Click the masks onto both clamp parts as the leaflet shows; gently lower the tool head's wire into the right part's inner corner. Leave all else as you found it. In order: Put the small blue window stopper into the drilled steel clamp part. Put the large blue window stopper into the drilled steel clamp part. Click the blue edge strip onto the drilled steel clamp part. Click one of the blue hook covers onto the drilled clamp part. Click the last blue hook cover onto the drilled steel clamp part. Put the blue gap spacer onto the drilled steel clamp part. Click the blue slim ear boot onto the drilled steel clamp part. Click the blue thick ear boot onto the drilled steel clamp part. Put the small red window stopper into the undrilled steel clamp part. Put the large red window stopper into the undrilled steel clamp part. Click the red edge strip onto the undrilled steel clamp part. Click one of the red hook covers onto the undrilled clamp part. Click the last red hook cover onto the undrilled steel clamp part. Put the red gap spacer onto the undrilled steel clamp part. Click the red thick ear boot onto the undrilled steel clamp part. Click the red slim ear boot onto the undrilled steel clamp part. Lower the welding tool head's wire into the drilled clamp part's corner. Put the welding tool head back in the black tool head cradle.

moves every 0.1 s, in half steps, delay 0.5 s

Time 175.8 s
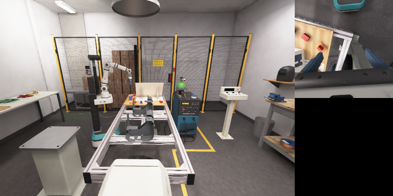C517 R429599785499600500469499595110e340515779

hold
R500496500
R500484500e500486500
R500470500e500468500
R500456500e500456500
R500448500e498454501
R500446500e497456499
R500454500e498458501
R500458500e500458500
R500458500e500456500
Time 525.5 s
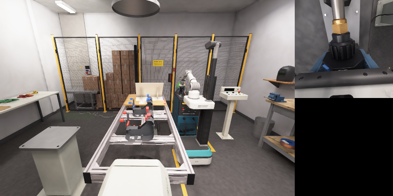C517 R675645836502600506400502505078e670546748

R503500496
R501498497503502501500
R501498497
R502500499
R502500499
R502498499
R500498500503502501500
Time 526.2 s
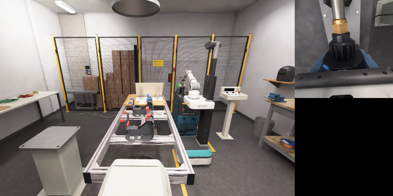C517 R676647836501600506400501505078e670547749

R500500500
R500500500
R500498500
R502498499
R502498499
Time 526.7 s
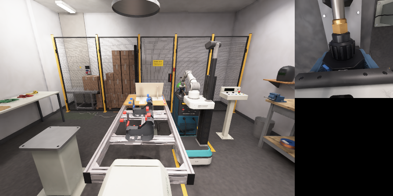C517 R676649836501600505400500505078e670549749

R500498500
R500498500
R500498500
R502498499
R500498500
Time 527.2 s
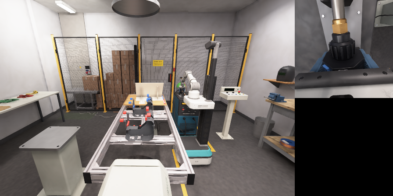C517 R676652836500600505400500504078e671550750

R500500500
R500500500
R502500499
R502498499
R500500500
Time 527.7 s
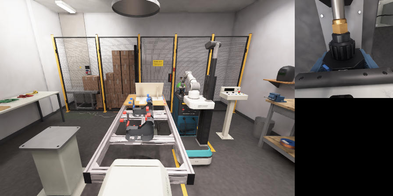C517 R676654836500600505400500505078e671551750

R501502502
R501504502
R500490500504500498500
R500488500508502498500
hold
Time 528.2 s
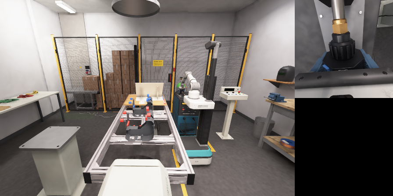C517 R676656835500600505400500504078e671553751

hold
hold
R502490504504502500500
hold
R502498504504504505517
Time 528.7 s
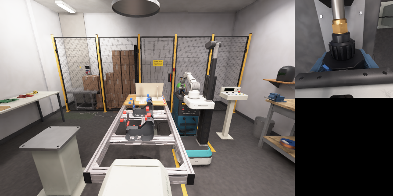C517 R676657835501600504400501504078e670553751

hold
hold
hold
hold
hold
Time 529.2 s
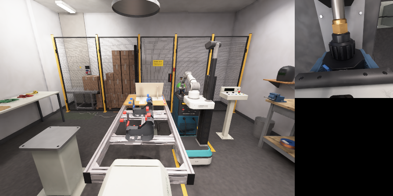C517 R676657835500600504400500503078e671554751

R498502501500502500510
R498492496
R497476493
R498450490
R500428487
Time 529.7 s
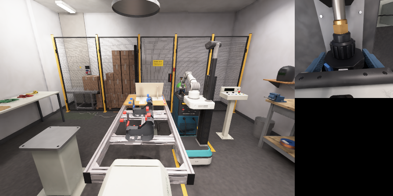C517 R676656835499600506400498505095e671553751

R501412484
R500404476
R498402468
R498406459
R498410453
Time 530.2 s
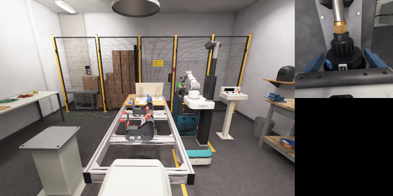C517 R676649834499600506400498506105e671545748

R498418453
R497432457
R497448466
R498464477
R499480487
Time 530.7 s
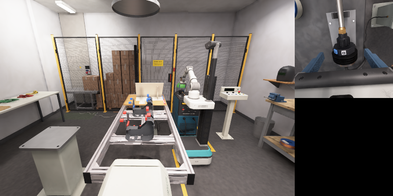C517 R676624826499600506400498506105e670525737

R499492494
hold
hold
hold
hold
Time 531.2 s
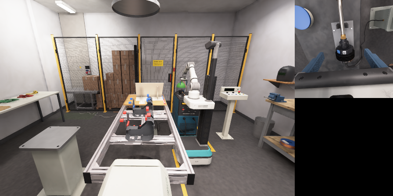C517 R675610818499600506400498506105e670515728

hold
R498502501
hold
hold
hold
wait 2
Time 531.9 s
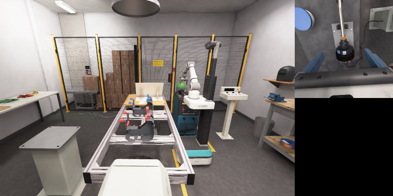C517 R675610817499600505400498506105e670515728

hold
hold
hold
hold
hold
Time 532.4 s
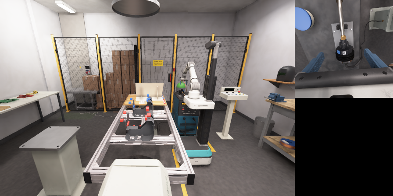C517 R675610817499600505400498506105e670515728

hold
hold
hold
hold
hold
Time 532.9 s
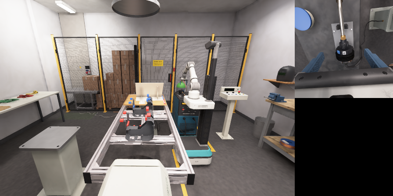C517 R675610817499600505400498506105e670515728

done
